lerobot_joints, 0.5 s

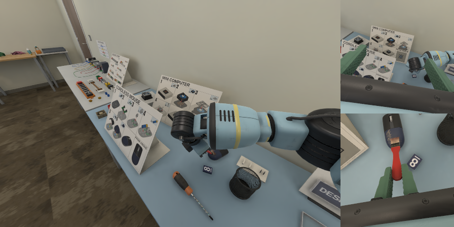R joints 117 11 -103 93 -110 99 137, 527 -78 122, 30 -41 -86, -82 -58 -1, 17. L joints 54 115 39 134 -65 55 41, 317 228 582, 87 -38 -32, -42 -90 -6, 110. Torso joints 427. Base. Camera 189 11 550, 79 10 -60, 13 -99 0
{"right_j1.pos": 116.8, "right_j2.pos": 10.7, "right_j3.pos": -102.9, "right_j4.pos": 92.7, "right_j5.pos": -109.6, "right_j6.pos": 99.4, "right_j7.pos": 137.2, "right_grip.pos": 16, "left_j1.pos": 54.1, "left_j2.pos": 114.9, "left_j3.pos": 38.5, "left_j4.pos": 134.3, "left_j5.pos": -65.0, "left_j6.pos": 55.3, "left_j7.pos": 41.0, "left_grip.pos": 100, "t1.pos": 426.7, "forward.pos": 0.0, "left.pos": 0.0, "turn_left.pos": 0.0}

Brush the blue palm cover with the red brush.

{"right_j1.pos": 117.5, "right_j2.pos": 8.3, "right_j3.pos": -102.1, "right_j4.pos": 92.6, "right_j5.pos": -108.0, "right_j6.pos": 100.8, "right_j7.pos": 139.0, "right_grip.pos": 0, "left_j1.pos": 54.2, "left_j2.pos": 114.9, "left_j3.pos": 38.6, "left_j4.pos": 134.2, "left_j5.pos": -64.9, "left_j6.pos": 55.3, "left_j7.pos": 41.0, "left_grip.pos": 100, "t1.pos": 426.4, "forward.pos": 0.0, "left.pos": 0.0, "turn_left.pos": 0.0}
